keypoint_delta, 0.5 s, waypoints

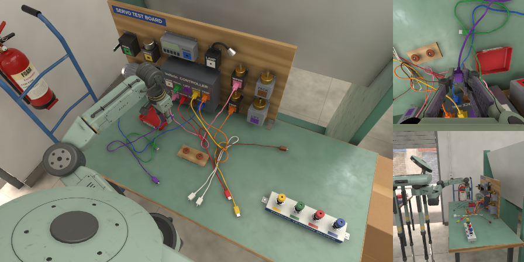R -175 852 651, 6 100 6, -72 0 70, 17. Base. Camera 1008, -5 83 56, 100 6 0

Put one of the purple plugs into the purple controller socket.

R550505601485500523502499489 B500500500
